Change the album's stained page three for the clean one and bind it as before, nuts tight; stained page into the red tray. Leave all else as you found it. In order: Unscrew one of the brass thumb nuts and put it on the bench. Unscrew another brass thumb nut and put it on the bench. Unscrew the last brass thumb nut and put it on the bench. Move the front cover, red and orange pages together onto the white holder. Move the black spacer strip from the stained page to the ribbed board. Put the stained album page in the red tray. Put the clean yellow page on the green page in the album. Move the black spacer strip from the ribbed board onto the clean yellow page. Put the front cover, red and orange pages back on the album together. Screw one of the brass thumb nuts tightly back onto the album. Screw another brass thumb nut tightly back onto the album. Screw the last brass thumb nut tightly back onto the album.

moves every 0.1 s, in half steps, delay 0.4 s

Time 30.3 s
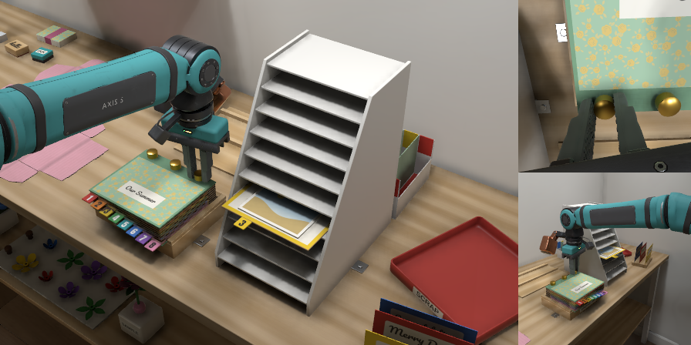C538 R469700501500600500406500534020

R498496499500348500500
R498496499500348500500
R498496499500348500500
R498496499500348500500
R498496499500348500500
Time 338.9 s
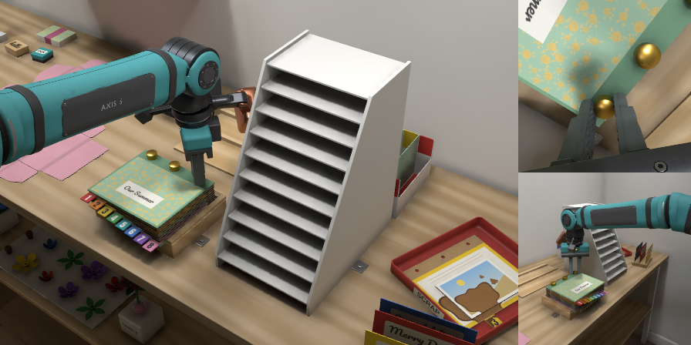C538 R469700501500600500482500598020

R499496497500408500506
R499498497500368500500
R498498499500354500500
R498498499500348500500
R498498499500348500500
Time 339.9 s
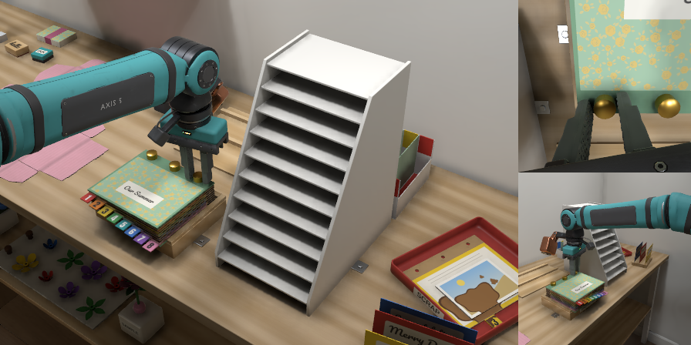C538 R469700501500600500405500531026

R498498499500348500500
R498498499500348500500
R499498497500348500500
R498498499498348499500
R498498499498364499500
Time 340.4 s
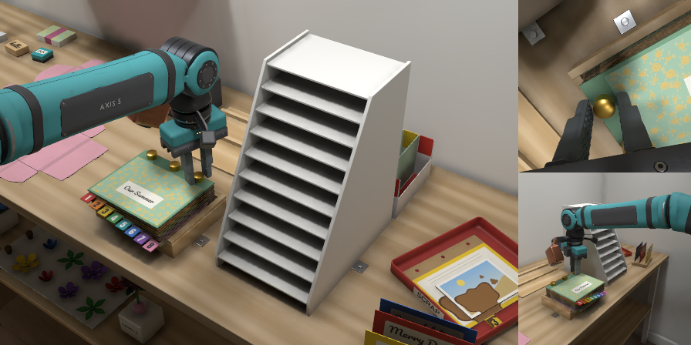C538 R469700501500600500425501433026

R498498499498440499500
R498496499500532500474
R496496498500606500500
R496496498500640500500
R496496498500650500500
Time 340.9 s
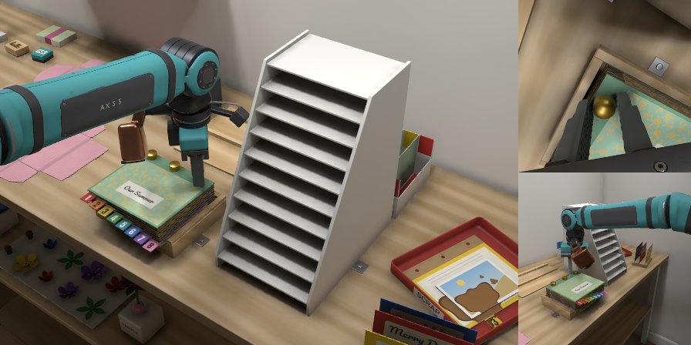C538 R469700501500600500517500401026

R498496499500652500500
R498496499500652500500
R498496499500652500500
R498496499500652500500
R498496499500652500500
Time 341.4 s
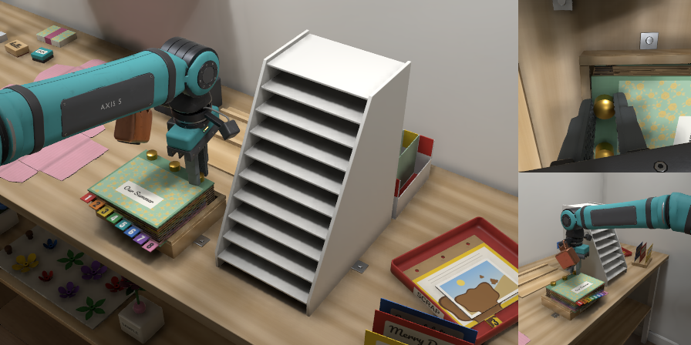C538 R469700501500600500441500420020

R498496499501652498500
R498496499501652498500
R498496499501652498500
R498496499501652498500
R498496499501652498500
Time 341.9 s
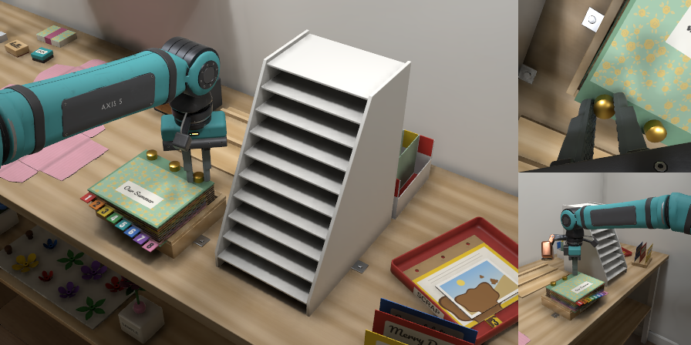C538 R469700501500600500401500511020

R498496499500638500500
R498496499500560500500
R498496499498468499510
R498496499500394500506
R498498499500360500500
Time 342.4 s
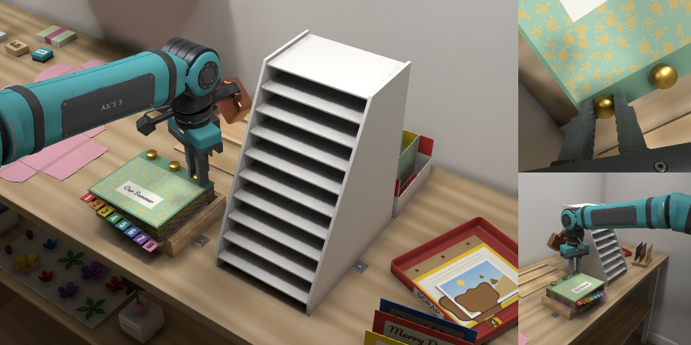C538 R469700501500600500459500591020

R499498497500350500500
R499498497500348500500
R497496497500348500500
R498496499500348500500
R498496499502348501500
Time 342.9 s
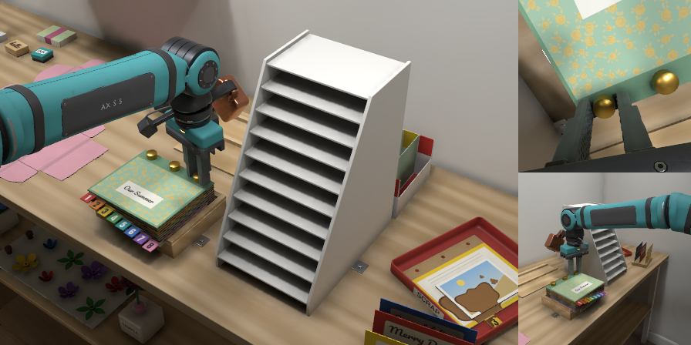C538 R469700501500600500419500559026

R498498499500348500500
R498498499500348500500
R498498499500348500500
R498498499499348502500
R498498499499348502500
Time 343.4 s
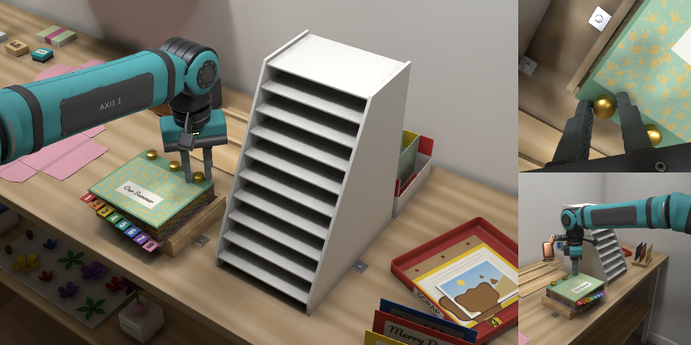C538 R469700501500600500405500469026

R498498499500348500500
R498496499500356500500
R498496499500394500500
hold
R498498499
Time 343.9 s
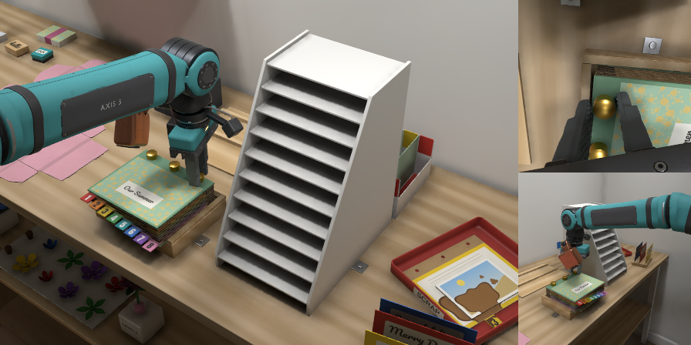C538 R469700501500600500489500401026

hold
hold
hold
R498498499500546500474
R498498499500592500500
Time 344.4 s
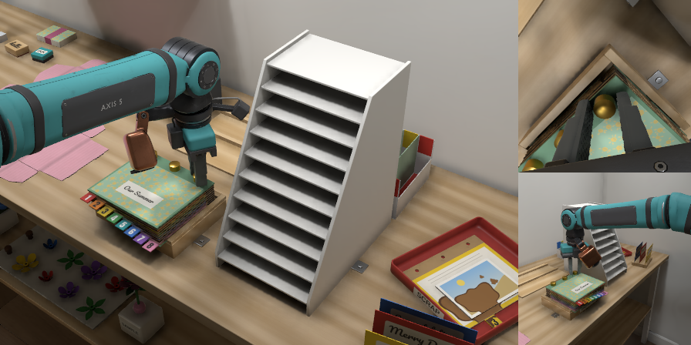C538 R469700501500600500535500406026

R498498499500632500500
R498498499500648500500
R498498499498652499500
R498498499498652499500
R499498497500652500500
R498498499501652498500
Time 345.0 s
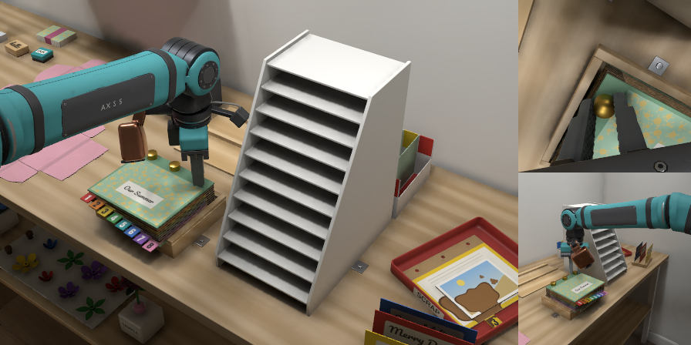C538 R469700501500600500489500401020

R499498497501652498500
R498498499501652498500
R498498499501652498500
R498498499501652498500
R498498499501652498500
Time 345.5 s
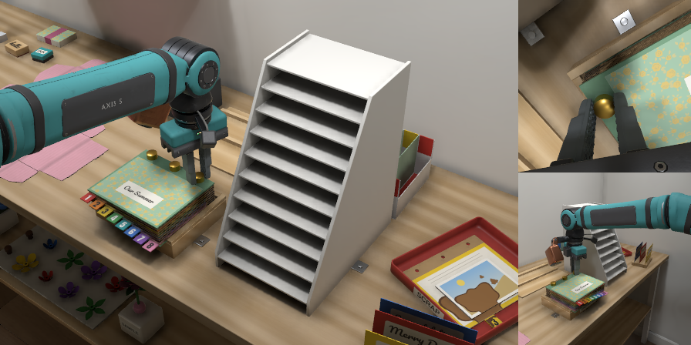C538 R469700501500600500408500460020

R498498499501652498500
R498498499498652499500
R498498499498636499500
R498498499498560499500
R498498499501468498510
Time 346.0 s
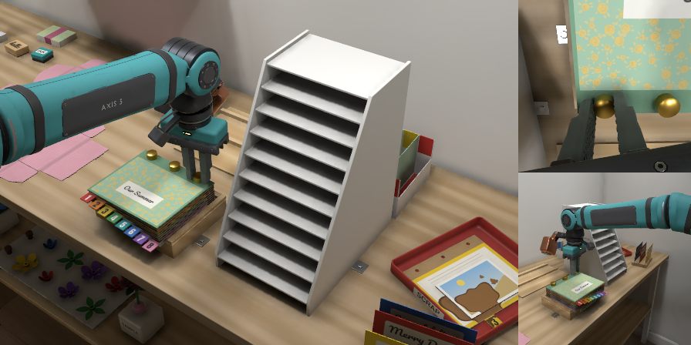C538 R469700501500600500414500551020

R498498499501394498506
R496496498500360500500
R497496497500350500500
R499496497500348500500
R499498497500348500500
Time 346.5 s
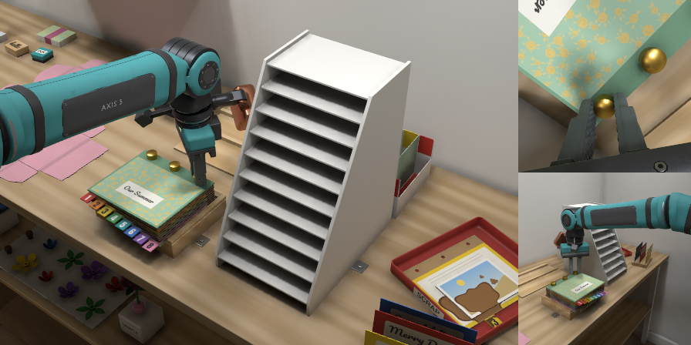C538 R469700501500600500457500590030

R498496499500348500500
R498498499500348500500
R498496499500348500500
R498498499500348500500
R498498499500348500500
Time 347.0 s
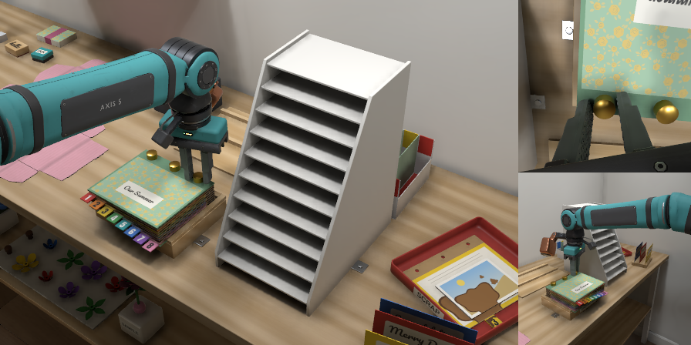C538 R469700501500600500401500511026

R498498499499348502500
R498498499499348502500
R498496499499348502500
R498496499500364500500
R498496499500440500500
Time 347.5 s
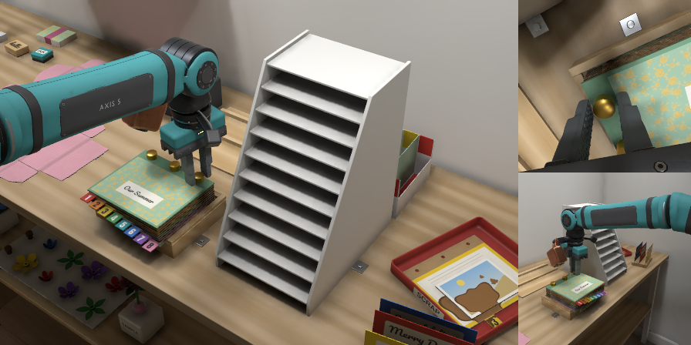C538 R468700501501600500433501426026

R498498499500532500474
R498498499498606499500
R498498499498640499500
R498498499498650499500
R498498499501652498500
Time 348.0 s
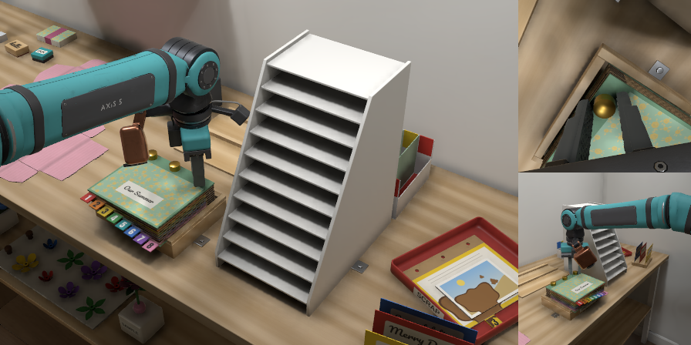C538 R469700501500600500521500402026

R499498497501652498500
R499498497501652498500
R499498497501652498500
R499498497501652498500
R498498499501652498500
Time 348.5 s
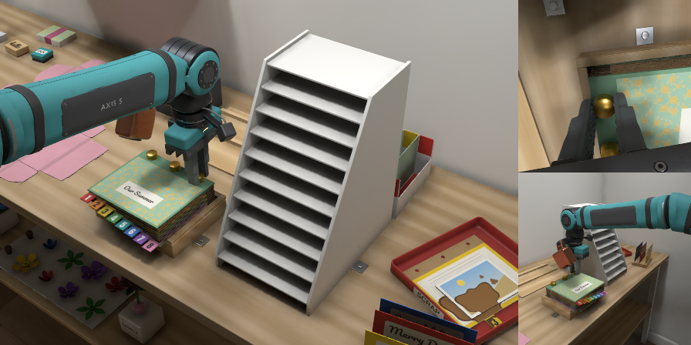C538 R469700501500600500441500420019

R498498499501652498500
R498498499501652498500
R498498499501652498500
R498498499501652498500
R498498499498644499500
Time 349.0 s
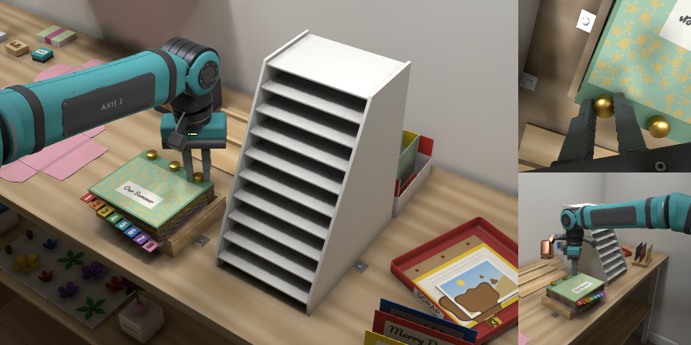C538 R469700501500600500402500521019

R496498498498606499500
R496498498498560499500
hold
hold
hold
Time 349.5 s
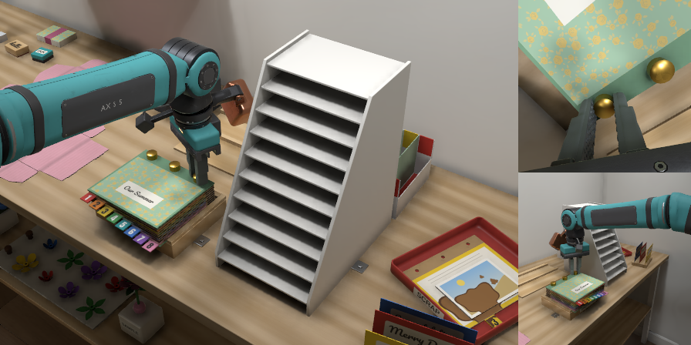C538 R469700501500600501459499591019

R498498499500500500500
hold
R498498499500474500510
R496498498500430500507
R496498498500386500500
R498496499500360500500
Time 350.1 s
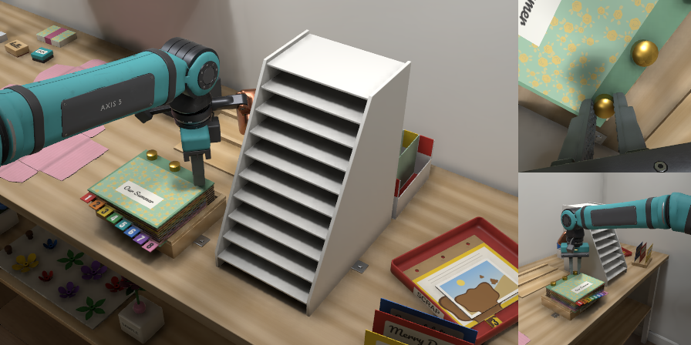C538 R469700501500600500485500599019

R499496497500352500500
R498496499500350500500
R498498499500348500500
R498498499500348500500
R498498499500348500500
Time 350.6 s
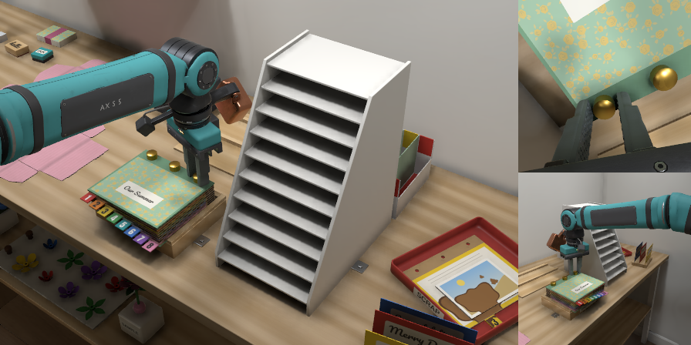C538 R468700501500600500426500567026

R499498497499348502500
R499496497499348502500
R499496497499348502500
R498496499500348500500
R498498499500348500500
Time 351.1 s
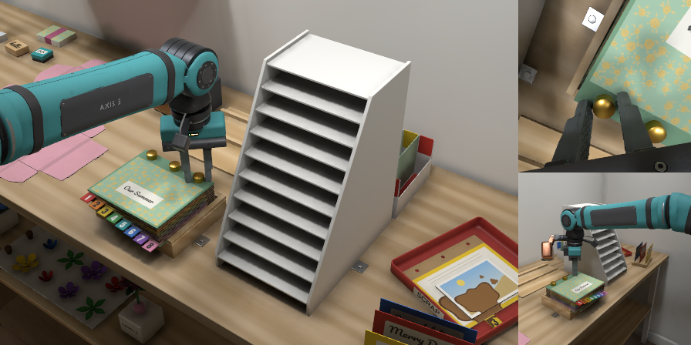C538 R468700501501600500405501470026

R498498499500348500500
R498498499500348500500
R498498499500398500500
R498496499500486500500
R498498499500574500474
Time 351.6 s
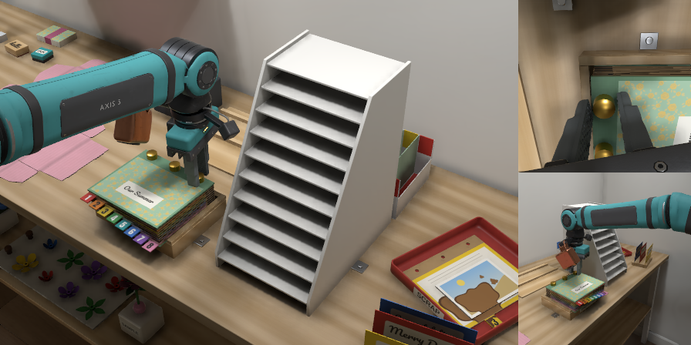C538 R469700501500600500479500402026

R498498499500628500500
R498498499500648500500
R498498499500652500500
R498498499500652500500
R498498499500652500500
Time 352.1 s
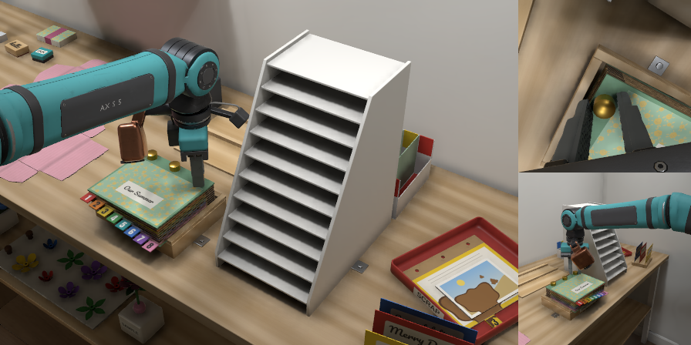C538 R469700501500600500498500400020

R498498499500652500500
R498498499500652500500
R498498499500652500500
R498498499500652500500
R498498499501652498500
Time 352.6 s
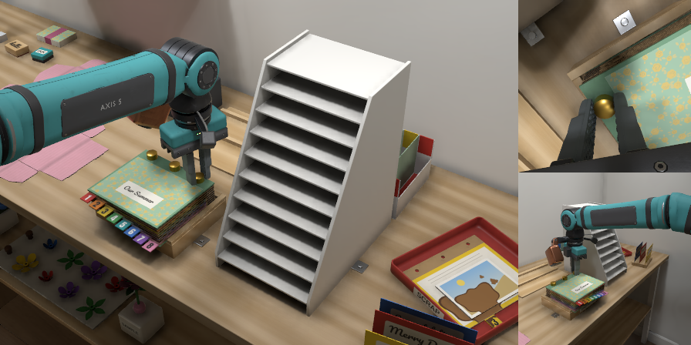C538 R469700501500600500413500451019

R498498499501652498500
R498498499501652498500
R498498499501652498500
R498498499501602498500
R498498499500514500500
